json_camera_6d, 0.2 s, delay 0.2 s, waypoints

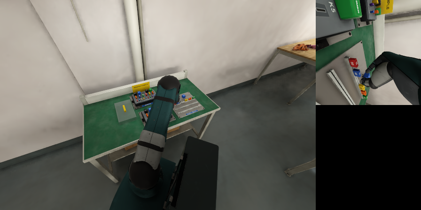R 191 -44 1085, 62 32 72, -40 -66 64, 10, tips 15 29 125, 15 65 126, 6 43 74. Base. Head -68 46. Camera 1618, 0 -69 -72
{"arm": {"position": [0.191, -0.044, 1.085], "rotation": [-0.679, 0.681, 0.275, -0.400, -0.657, 0.639], "gripper": 0.010, "thumb": [0.015, 0.029, 0.125], "index": [0.015, 0.065, 0.126], "middle": [0.006, 0.043, 0.074]}, "base": [0.000, 0.000, 0.000], "head": [-1.184, 0.804]}

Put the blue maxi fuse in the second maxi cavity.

{"arm": {"position": [0.191, -0.038, 1.092], "rotation": [-0.677, 0.681, 0.280, -0.397, -0.658, 0.640], "gripper": 0.009, "thumb": [0.015, 0.029, 0.125], "index": [0.015, 0.064, 0.126], "middle": [0.006, 0.044, 0.072]}, "base": [0.000, 0.000, 0.001], "head": [-1.182, 0.804]}
